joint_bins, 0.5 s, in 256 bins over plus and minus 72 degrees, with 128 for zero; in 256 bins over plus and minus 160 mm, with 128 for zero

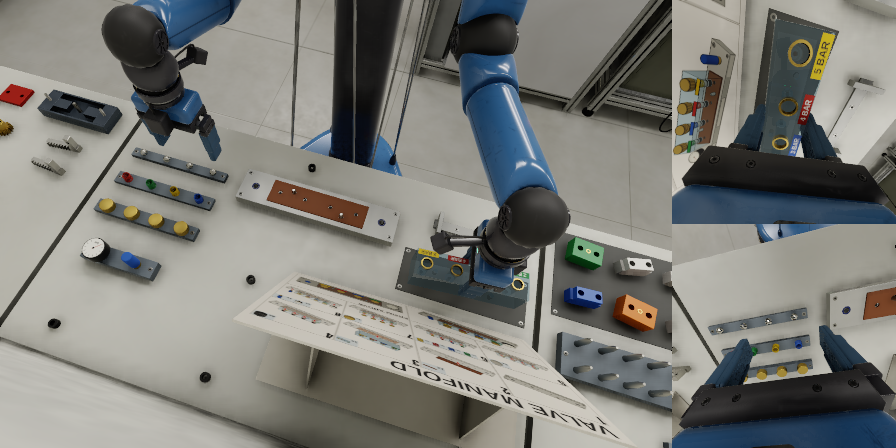R joints -3 2 109 0 -111 4, 438 -194 956, 0 0 -100, 0 100 0, 94. L joints 19 14 83 0 -97 75, 501 357 898, 0 0 -100, -100 -7 0, 50. Torso joints 796. Base. Camera 783 180 1534, -43 -11 -90, -30 95 3

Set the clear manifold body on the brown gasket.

128 128 128 128 128 128 255 116 122 150 128 113 139 108 128 128 128 128
